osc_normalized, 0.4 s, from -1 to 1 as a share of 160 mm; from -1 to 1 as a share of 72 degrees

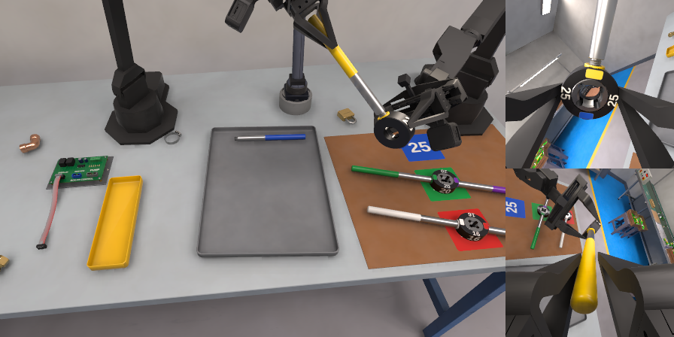R 343 -10 386, 50 56 -65, 82 -9 56, 20. L 431 103 277, 75 -66 3, -44 -53 -72, 59. Camera 839 -132 647, -67 -1 -75, 2 100 -2

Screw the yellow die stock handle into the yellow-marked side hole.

[0.015, -0.003, 0.008, -0.125, -0.148, 0.157, -0.45, 0.000, 0.000, 0.000, 0.000, 0.000, 0.000, -0.50]
